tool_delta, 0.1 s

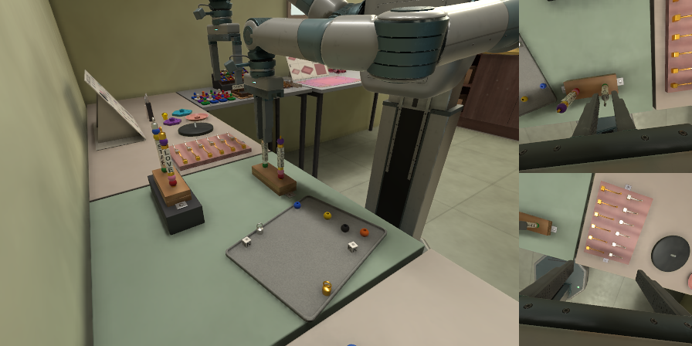R -117 146 967, 0 100 0, -62 0 78, 128. L 3 269 720, 0 100 0, -50 0 86, 26. Base. Camera 400, -2 47 88, 100 4 0

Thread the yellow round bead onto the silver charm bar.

R500500500500500500500 L500499480 B500500500
